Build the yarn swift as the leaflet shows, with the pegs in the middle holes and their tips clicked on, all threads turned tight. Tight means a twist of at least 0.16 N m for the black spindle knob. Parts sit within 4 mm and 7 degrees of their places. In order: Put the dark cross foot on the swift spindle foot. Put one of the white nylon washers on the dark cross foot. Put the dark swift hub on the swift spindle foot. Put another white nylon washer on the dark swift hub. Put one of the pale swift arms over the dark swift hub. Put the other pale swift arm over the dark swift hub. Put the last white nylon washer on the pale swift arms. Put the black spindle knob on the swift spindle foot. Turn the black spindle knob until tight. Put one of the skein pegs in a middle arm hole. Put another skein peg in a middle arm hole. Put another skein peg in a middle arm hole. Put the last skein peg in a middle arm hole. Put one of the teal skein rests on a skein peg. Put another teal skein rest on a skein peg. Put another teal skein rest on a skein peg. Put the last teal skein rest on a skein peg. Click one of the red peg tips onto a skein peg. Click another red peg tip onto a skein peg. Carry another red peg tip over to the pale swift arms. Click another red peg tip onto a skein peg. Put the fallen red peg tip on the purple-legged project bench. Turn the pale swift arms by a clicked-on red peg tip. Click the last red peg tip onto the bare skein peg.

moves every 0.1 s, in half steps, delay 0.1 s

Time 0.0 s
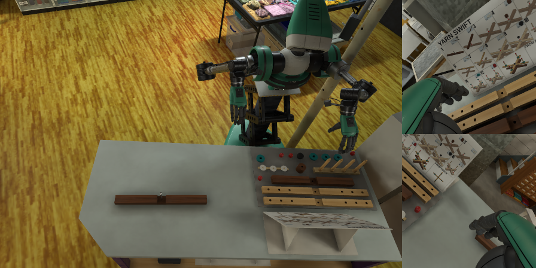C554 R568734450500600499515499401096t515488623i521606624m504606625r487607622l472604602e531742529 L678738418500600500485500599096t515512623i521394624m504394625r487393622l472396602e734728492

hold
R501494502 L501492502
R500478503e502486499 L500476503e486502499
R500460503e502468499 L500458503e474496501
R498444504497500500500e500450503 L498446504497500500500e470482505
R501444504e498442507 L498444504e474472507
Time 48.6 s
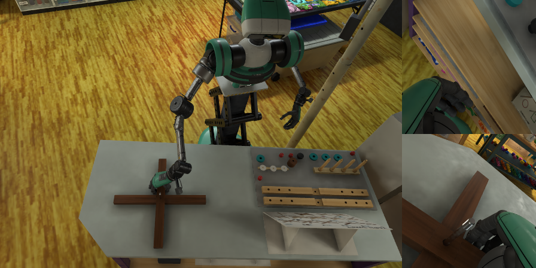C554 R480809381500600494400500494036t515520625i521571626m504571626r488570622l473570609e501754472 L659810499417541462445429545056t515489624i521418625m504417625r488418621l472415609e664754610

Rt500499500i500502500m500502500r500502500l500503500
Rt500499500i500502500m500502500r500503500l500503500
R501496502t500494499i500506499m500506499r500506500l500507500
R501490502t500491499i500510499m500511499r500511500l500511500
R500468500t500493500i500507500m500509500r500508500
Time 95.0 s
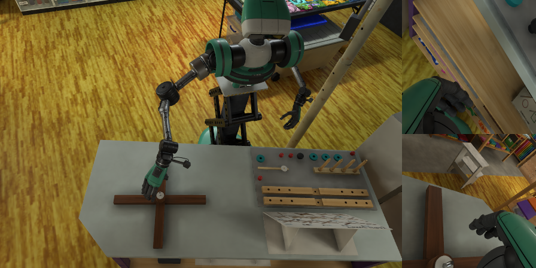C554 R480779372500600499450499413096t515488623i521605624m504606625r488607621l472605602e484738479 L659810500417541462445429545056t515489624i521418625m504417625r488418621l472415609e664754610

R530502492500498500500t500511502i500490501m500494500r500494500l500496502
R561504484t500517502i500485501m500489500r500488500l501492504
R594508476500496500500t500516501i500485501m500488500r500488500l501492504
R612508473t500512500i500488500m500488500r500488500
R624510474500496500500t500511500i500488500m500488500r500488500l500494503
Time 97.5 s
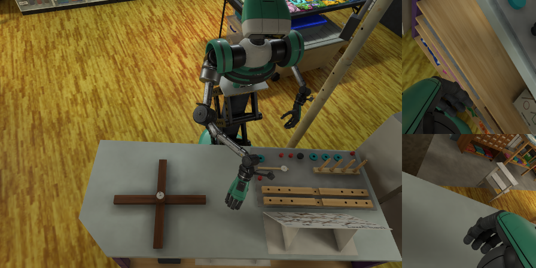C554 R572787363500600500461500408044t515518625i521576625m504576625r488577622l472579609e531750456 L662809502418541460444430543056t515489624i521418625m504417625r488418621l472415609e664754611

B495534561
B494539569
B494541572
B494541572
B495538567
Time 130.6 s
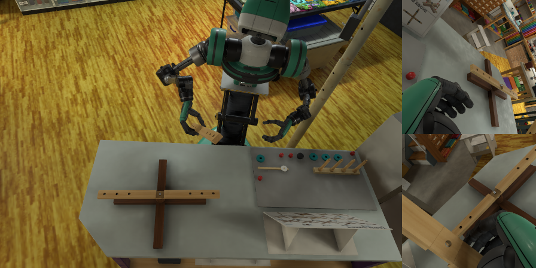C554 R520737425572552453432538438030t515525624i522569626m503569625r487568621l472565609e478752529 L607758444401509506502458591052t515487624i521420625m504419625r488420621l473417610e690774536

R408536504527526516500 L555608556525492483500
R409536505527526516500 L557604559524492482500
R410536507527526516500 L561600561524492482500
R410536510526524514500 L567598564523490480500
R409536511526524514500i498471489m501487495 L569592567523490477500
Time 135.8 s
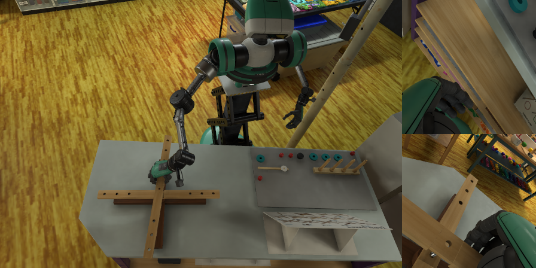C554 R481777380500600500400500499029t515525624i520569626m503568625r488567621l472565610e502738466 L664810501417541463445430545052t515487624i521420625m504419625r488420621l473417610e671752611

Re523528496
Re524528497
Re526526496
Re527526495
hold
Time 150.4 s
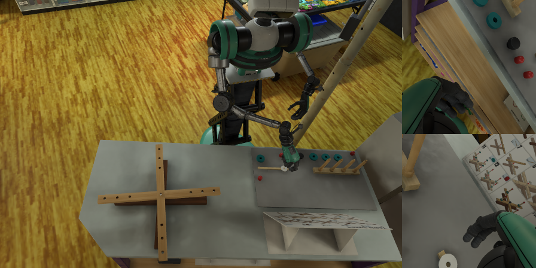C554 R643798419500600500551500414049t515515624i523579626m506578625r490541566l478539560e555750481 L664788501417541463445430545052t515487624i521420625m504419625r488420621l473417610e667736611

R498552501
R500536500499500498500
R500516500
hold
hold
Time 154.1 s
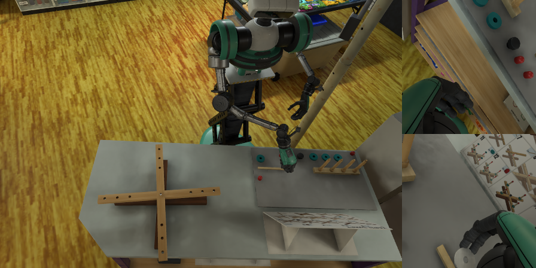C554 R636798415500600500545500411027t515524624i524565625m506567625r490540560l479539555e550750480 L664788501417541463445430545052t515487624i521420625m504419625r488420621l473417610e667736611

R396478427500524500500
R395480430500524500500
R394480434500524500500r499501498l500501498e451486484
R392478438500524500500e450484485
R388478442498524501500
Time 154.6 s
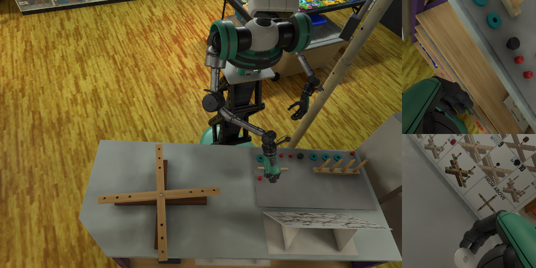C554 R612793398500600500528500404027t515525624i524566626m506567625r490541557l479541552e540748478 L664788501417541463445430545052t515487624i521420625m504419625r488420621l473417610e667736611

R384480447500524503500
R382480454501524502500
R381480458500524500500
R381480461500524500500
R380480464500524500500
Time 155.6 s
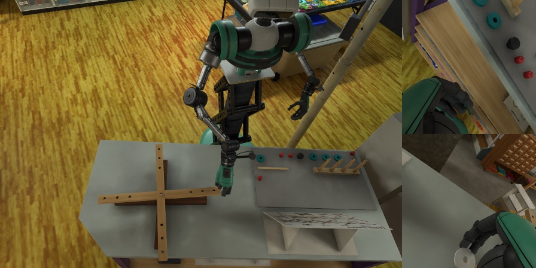C554 R549781375500600500484500401027t515525624i524566626m506567625r490542556l478541551e515739476 L664788501417541463445430545052t515487624i521420625m504419625r488420621l473417610e667736611

R419486483498516501500
R450490491498510501500
R478496496
hold
hold
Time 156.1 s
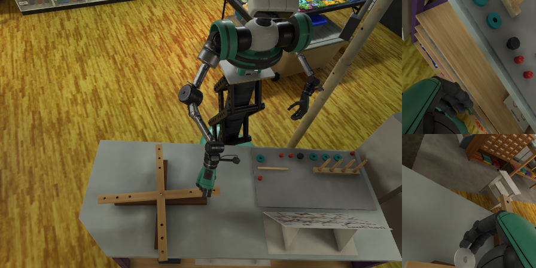C554 R534779371500600500475500403027t515525624i524566626m506567625r490542556l478541551e512737476 L664788501417541463445430545052t515487624i521420625m504419625r488420621l473417610e667736611

hold
R500498500
B500499500
B498495500
R500500500 B496487500
B494478500
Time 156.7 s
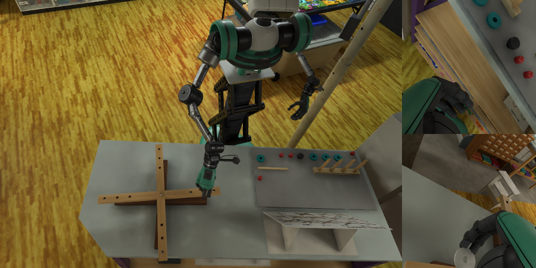C554 R533779371499600500475500403027t515525624i524566626m506567625r490542556l478541551e510737476 L663789501417541463445429545052t515487624i521420625m504419625r488420621l473417610e664736611

B492470500
R492502499502500499500 B489464499
R494502500 B487459499
B487456499
B486454500
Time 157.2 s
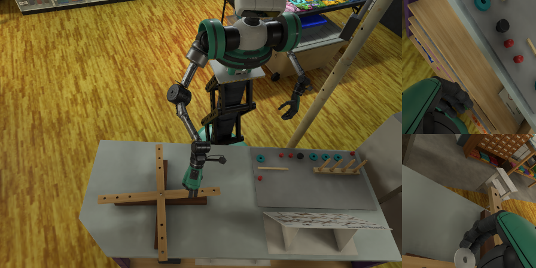C554 R517779371500600500474500403027t515525624i524566626m506567625r490542556l478541551e495737476 L647788500417541463445430545052t515487624i521420625m504419625r488420621l473417610e650736611

B486453500
B486454500
B488458499
B489463499
R503498500 B491469500
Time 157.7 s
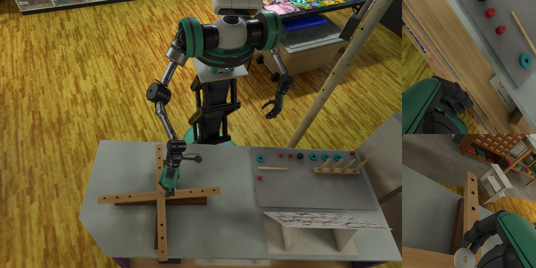C554 R492779372500600500474500403027t515525624i524566626m506567625r490542556l478541551e471737476 L622788501417541463445430545052t515487624i521420625m504419625r488420621l473417610e626736611

B493475500
B495483500
hold
hold
hold
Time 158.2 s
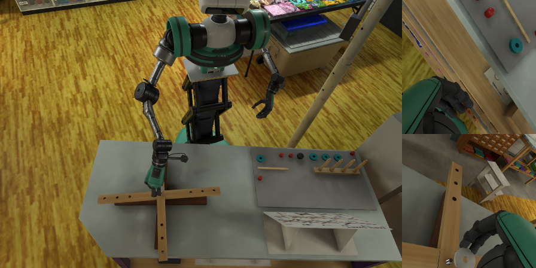C554 R480779372500600500474500403027t515525624i524566626m506567625r490542556l478541551e459737476 L610788501417541463445430545052t515487624i521420625m504419625r488420621l473417610e614736611

Rt500510498r500501500
hold
hold
R497520497499500498500
R502538493496500498500
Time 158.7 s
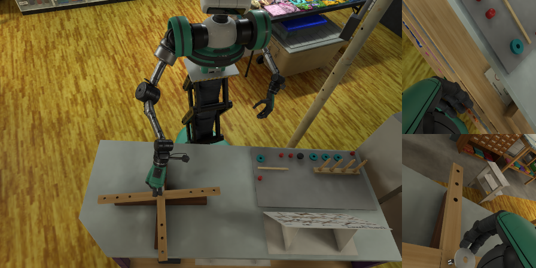C554 R481779372500600500474500403027t514525624i524565626m506567625r490543556l478541551e459737476 L611788501417541463445430545052t515487624i521420625m504419625r488420621l473417610e614736611

R505542493
R505532496
R500518500
hold
hold
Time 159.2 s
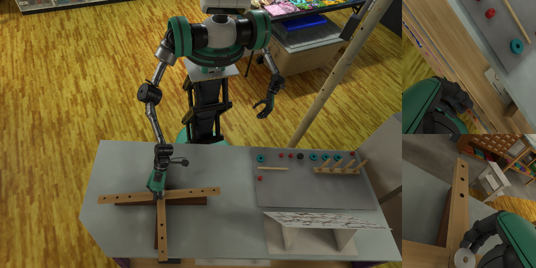C554 R481787370500600499474499403027t514525624i524565626m506567625r490543556l478541551e461739477 L611788501417541463445430545052t515487624i521420625m504419625r488420621l473417610e614736611

hold
hold
hold
R502498499
hold
R502500499
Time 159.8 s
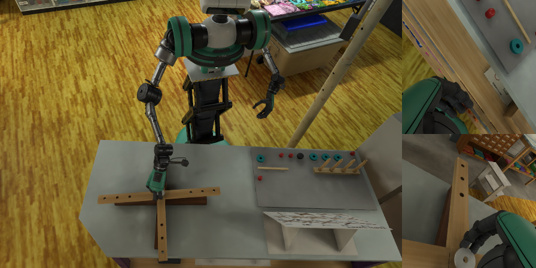C554 R481787370500600499474499403027t514525624i524565626m506567625r490543556l478541551e461739477 L611788501417541463445430545052t515487624i521420625m504419625r488420621l473417610e614736611

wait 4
R501500502
R501502502500498500500
R500504500t502510498i499495499m499495498
R499506498
hold
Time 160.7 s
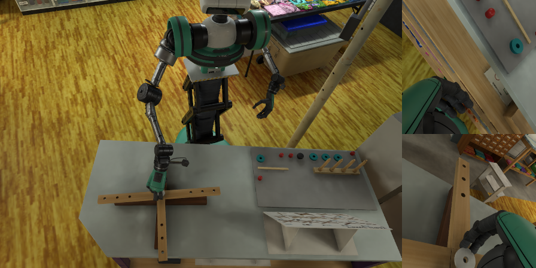C554 R482787370500600499475499403027t514525624i524565626m506567625r490543556l478541551e461739477 L611788501417541463445430545052t515487624i521420625m504419625r488420621l473417610e614736611

R500504500
R500504500
hold
R500504500
R500506500
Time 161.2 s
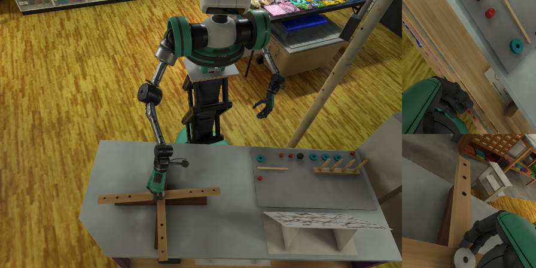C554 R482789370500600499475499403027t515525624i524566626m505567625r490543556l478541551e462739476 L611788501417541463445430545052t515487624i521420625m504419625r488420621l473417610e614736611

R500506500
R501506502
R500500500t500513497i499494498m500495498
hold
Ri499493498m500494498
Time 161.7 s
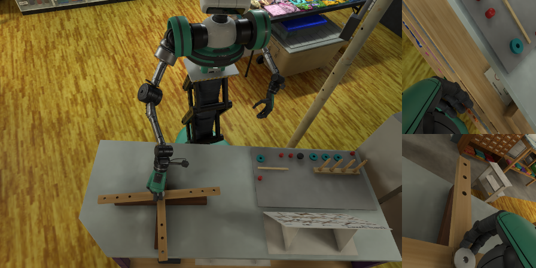C554 R482789370500600499475499403026t515525624i524565626m505567625r490543556l478541551e462739477 L611788501417541463445430545052t515487624i521420625m504419625r488420621l473417610e614736611

hold
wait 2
Rt500510498i499495499m501495499l500501500
R500502500
hold
hold
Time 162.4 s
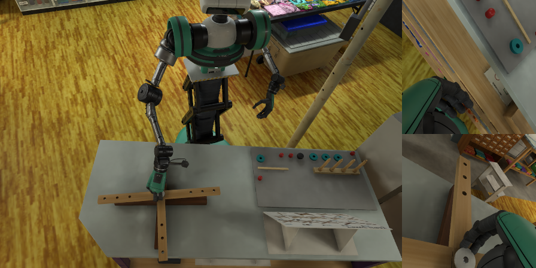C554 R482789370500600498475499403027t515525624i524565626m506567625r490543556l478542551e462739476 L611788501417541463445430545052t515487624i521420625m504419625r488420621l473417610e614736611

Rt500505499i500497499m500497499
R500500500t500499500i500499500m499500500
Ri500501500m500501500
Rt500499500i500502500m500502500
R500498500t500498500i500503500m500503500
R500492500t500497500i500503500m500503500
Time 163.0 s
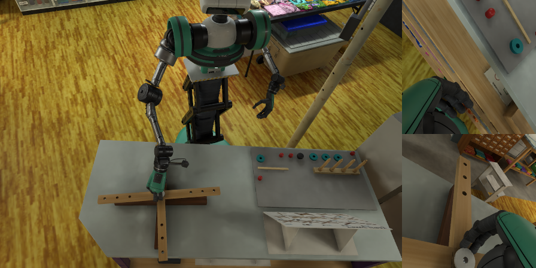C554 R482789370500600499475499403030t514523624i524567626m506568625r490543556l478542551e462739476 L611788501417541463445430545052t515487624i521420625m504419625r488420621l473417610e614736611

R502468499t500491500i500511500m500508500r500499502l501498502
R508446501m500508500r500498506l500499503
R541448504500496500500t501495500m500507500r500499505l500499504
R577466509500490500500i499503500r500499503l500499503
R603484514501486502500r500500502l501498504
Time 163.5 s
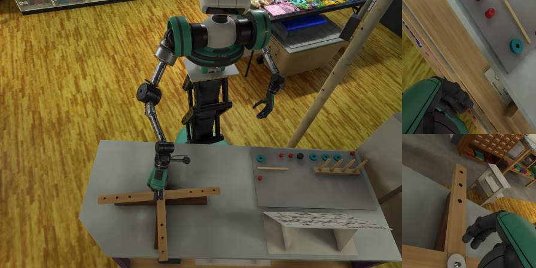C554 R484781371500600498476499403048t514515624i524578626m506578625r490541561l478541554e461738476 L611788501417541463445430545052t515487624i521420625m504419625r488420621l473417610e614736611

R608496514501486502500r500500502
R608504514503486500500r500500502l501499503
R600504511502486499500r500500502
R577502509500490500500r500500502l500500502
R552502508500492500500r500500502
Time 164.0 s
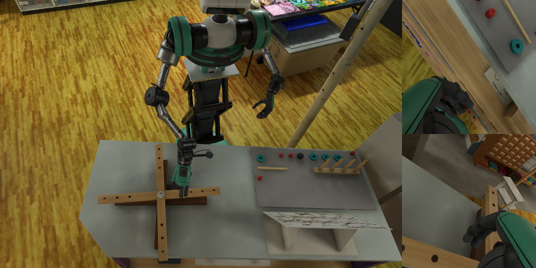C554 R511779374500600499488499401049t515515624i523579626m506579625r490541564l479539558e472741473 L611788501417541463445430545052t515487624i521420625m504419625r488420621l473417610e614736611

R524500503
hold
hold
hold
hold
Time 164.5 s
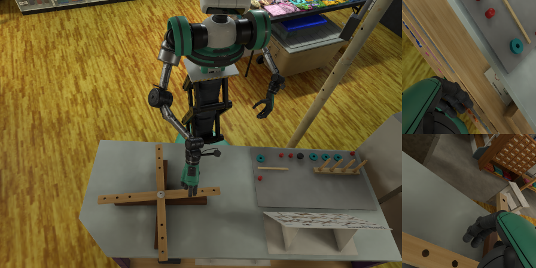C554 R518780375500600499491499400049t515515624i523579626m506579625r490541566l478539560e475741473 L611788501417541463445430545052t515487624i521420625m504419625r488420621l473417610e614736611

hold
R498500501
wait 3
B500500502
B500502510
B499504521
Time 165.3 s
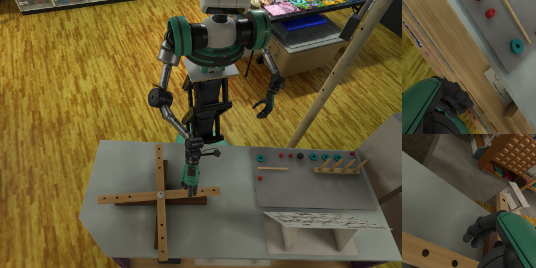C554 R519780375500600499492499400049t515515624i523579626m506579625r490541566l478539560e475741472 L612788501417541462445430545052t515487624i521420625m504419625r488420621l473417610e614736612

B499507533
B498509544
B498511554
B497513563
B497514570
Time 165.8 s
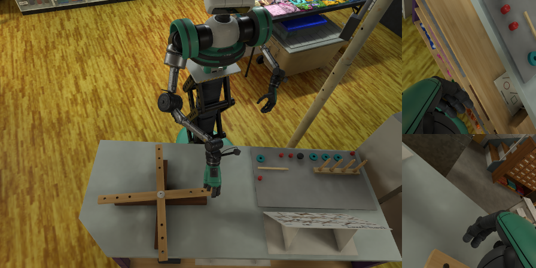C554 R551780376500600500509500400049t515515624i523579626m506579625r490541566l478539560e492741465 L622788516424541449438430535052t515487624i521420625m504419625r488420621l473417610e606736625

B497515576
B496516580
B496517583
B496517584
B497516583
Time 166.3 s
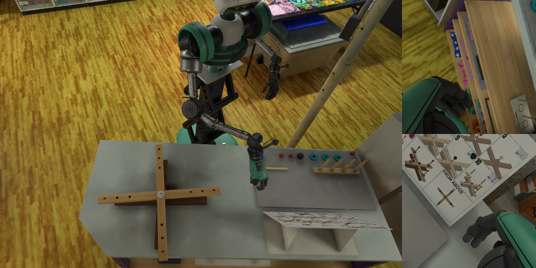C554 R599780388500600500533500406049t515515624i523579626m506579625r490541566l478539560e516741459 L633788541440541432431430518052t515487624i521420625m504419625r488420621l473417610e592736641

B496516581
B496515577
B497515571
B498513563
B498511555
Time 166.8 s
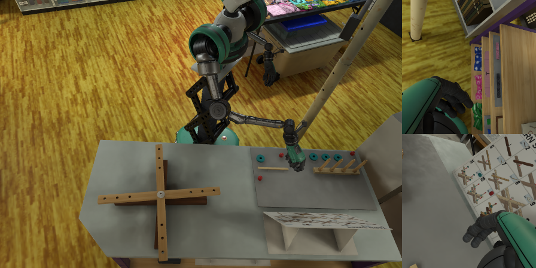C554 R646780413500600500558499418049t515515624i523579626m506579625r490541566l478539560e548741460 L637788570460541418429430499052t515487624i521420625m504419625r488420621l473417610e570736655

B498509546
R497500497 B499507535
B499505523
B499502512
hold
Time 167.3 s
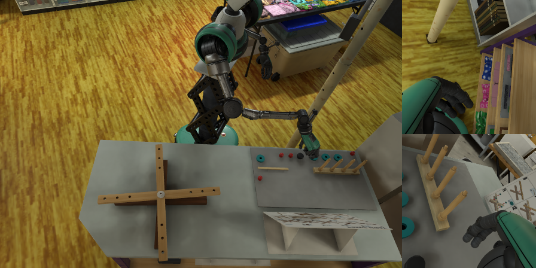C554 R666780430500600499568499427049t515515624i523579626m506579625r490541566l478539560e565741464 L636788584472541413430430490052t515487624i521420625m504419625r488420621l473417610e556736660

hold
hold
hold
hold
R505518512500498500500
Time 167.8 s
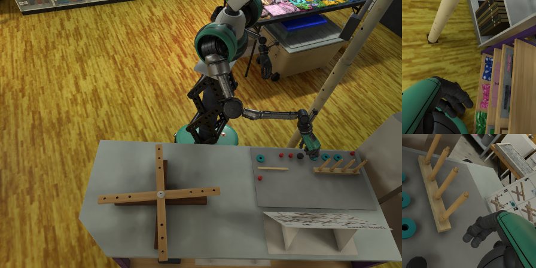C554 R665780430500600500568499427049t515515624i523579626m506579625r490541566l478539560e565741464 L635788584472541413430430490052t515487624i521420625m504419625r488420621l473417610e556736660

R511542522
R516566534500496500500
R520576538500494500500
R518582535
R512578526
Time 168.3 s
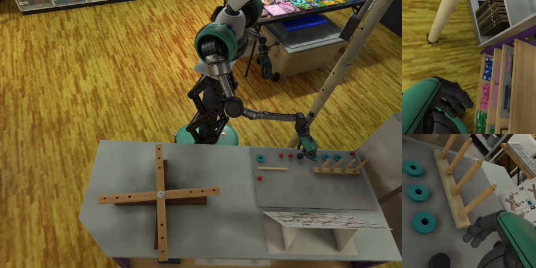C554 R669794437500600500571500429049t515515624i523579626m506579625r490541566l478539560e566744468 L635788584472541413430430490052t515487624i521420625m504419625r488420621l473417610e556736660

R506562513500498500500
R501542504
R500520500
hold
R500500500
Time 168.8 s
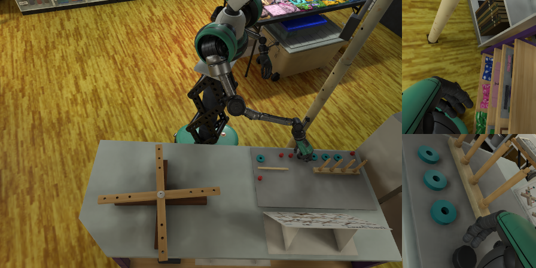C554 R670806440500600500571500430049t515515624i523579626m506579625r490541566l478539560e569746472 L635788584472541413430430490052t515487624i521420625m504419625r488420621l473417610e556736660

hold
Rt500503500i500496500m500497500
R500498500t500505500i500494500m500495500
Rt500505500m500495500
Rt500504500i500494500m500495500
Rt500504500i500494500m500495500
Rt500504500i500494500m500495500
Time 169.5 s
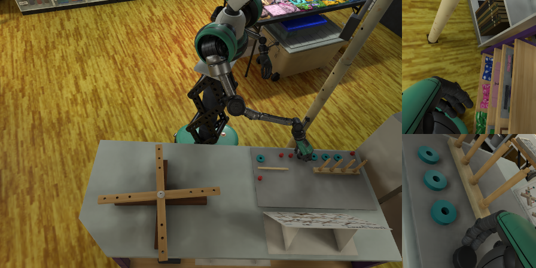C554 R670806440500600500571500430037t515520624i523572626m506573625r490541566l478539560e569746472 L635788584472541413430430490052t515487624i521420625m504419625r488420621l473417610e556736660

Rt500504500i500493499m500495500
Rt500504500i500493499m500495500
Rt500499500i500498500m500495500
Rt500504499i500498499m500499499
Rt501513497i499495498m500496498r500500498l501501498
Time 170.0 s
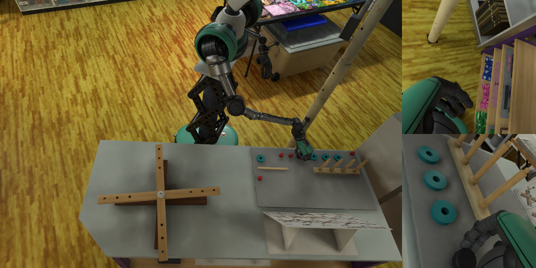C554 R670805440500600500571500430031t515521625i524566626m506567626r490541566l478539560e569746472 L635788584472541413430430490052t515487624i521420625m504419625r488420621l473417610e556736660

Rt502520495i499492497m500494497r500500497
Rt501515497i499493498m500494498l501501497
R500496500r500500497l501500497
R500486500r500500497
R499460498l500500498
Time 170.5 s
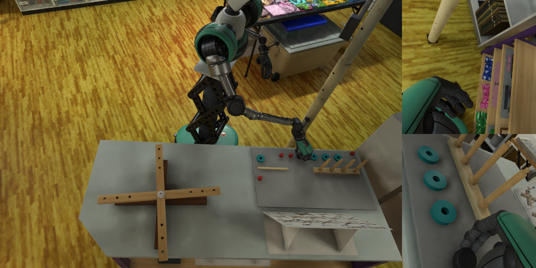C554 R670805440500600500571500430028t515523624i524566625m506567625r490541562l479540556e569746472 L635788584472541413430430490052t515487624i521420625m504419625r488420621l473417610e556736660

R492434494r500500497l500500498
R466418479500498500500
R434418462500494500500t501515497m500493498r500501497l500501498e432492450
R406440444501492502500t502517496i499491498m500492497l500501498
R391466433503492500500t502519495i499490498m500491497r500501498l500501498
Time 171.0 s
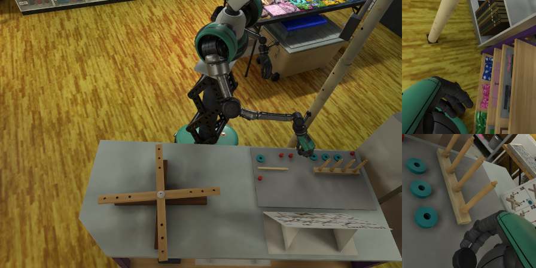C554 R662788434500600499573499432028t515524624i524566625m506567625r490541558l479540553e556744463 L636788584472541413430430490052t515487624i521420625m504419625r488420621l473417610e556735660

R383484430503490500500t502520495l500501498
R381484429500490500500i498490497r499501498
R383484430500490500500
R383484430501490502500
R383484430501490502500
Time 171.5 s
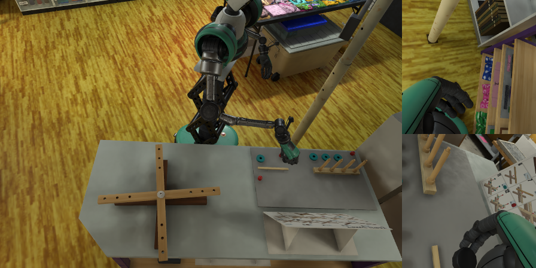C554 R632783416501600500578499438027t515524624i524565625m507567625r490542556l478542551e528737453 L635788584472541413430430490052t515487624i521420625m504419625r488420621l473417610e556735660

R384484429501490502500
R385484430501492502500
R385482430500492500500
R385482430500490500500
R385484430501490502500
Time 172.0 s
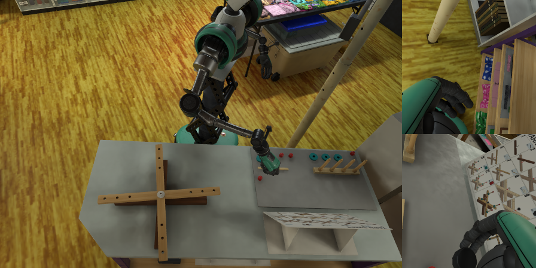C554 R603779398501600500583499445027t515524624i524565625m507567625r490542556l478542551e506721450 L635788584472541413430430490052t515487624i521420625m504419625r488420621l473417610e556735660

R388484433501492502500
R395486438500492500500
R418490452500494500500
R447492467500496503500
R476496484500498503500
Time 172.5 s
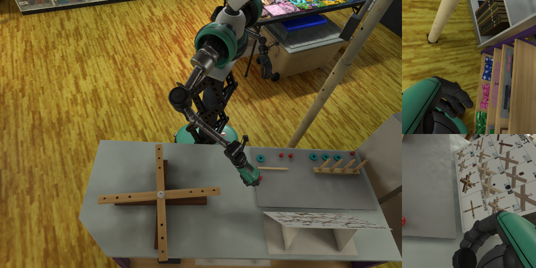C554 R579775382501600500587499451027t515524624i524565625m507567625r490542556l478542551e500721454 L635788584472541413430430490052t515487624i521420625m504419625r488420621l473417610e556735660

hold
R500500500
hold
hold
B497497497
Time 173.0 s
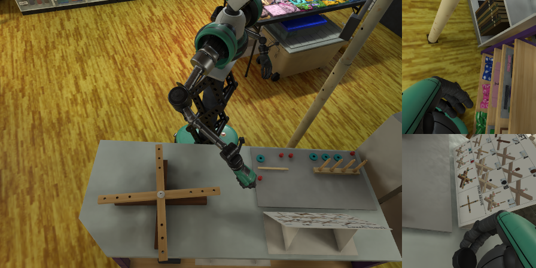C554 R577775381500600500587500451027t515524624i524565625m507567625r490542556l478542551e500721454 L635788584472541413430430490052t515487624i521420625m504419625r488420621l473417610e556735660

Rt503520495r500501500 B492492491
B486485484
B481480478
B476475473
B472472469
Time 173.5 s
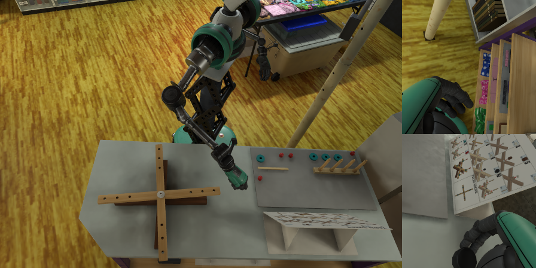C554 R560775377500600500585500447027t516524624i524565625m507567625r490543556l478542551e483721454 L629788577467541415429429493052t515487624i521420625m504419625r488420621l473417610e552735656

B470469466
B469469464
B469469463
B470470465
B472471468
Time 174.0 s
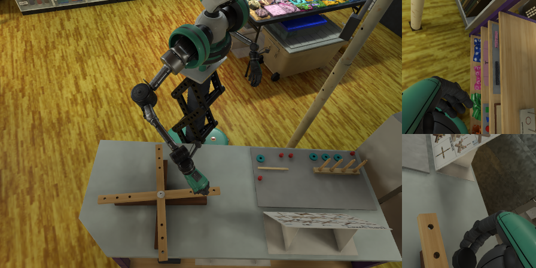C554 R520775372500600500578500438027t516524624i524565625m507567625r490543556l478542551e456721456 L611788563458541419429430501052t515487624i521420625m504419625r488420621l473417610e544735651

B475474472
B479479476
B485484482
B491490489
hold
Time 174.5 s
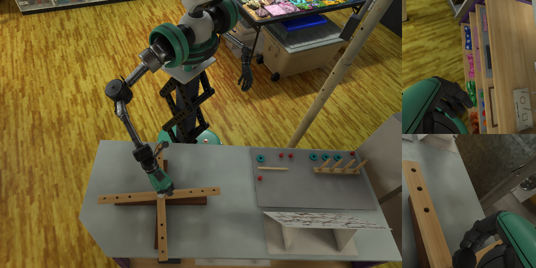C554 R485775371500600500572500431027t516524624i524565625m507567625r490543556l478542551e430721461 L594788552451541423429430508052t515487624i521420625m504419625r488420621l473417610e537735646

hold
hold
hold
hold
R496500501
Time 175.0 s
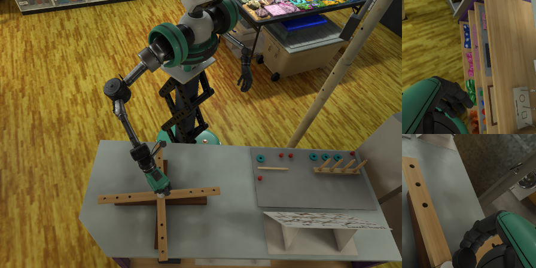C554 R484775371500600500572500430027t516524624i524565625m507567625r490543556l478542551e428721461 L594788552450541424430430508052t515487624i521420625m504419625r488420621l473417610e536735646

hold
hold
hold
hold
Re514532507
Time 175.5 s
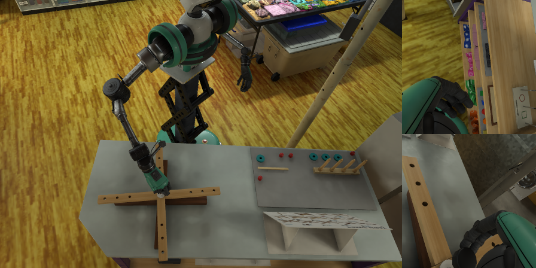C554 R484775371500600500572500430027t516524624i524565625m507567625r490543556l478542551e428721461 L593788552450541424429430508052t515487624i521420625m504419625r488420621l473417610e536735646

Re530562513
Re543574516
R502498499e550568512
Re556564509
R503498500e563560508
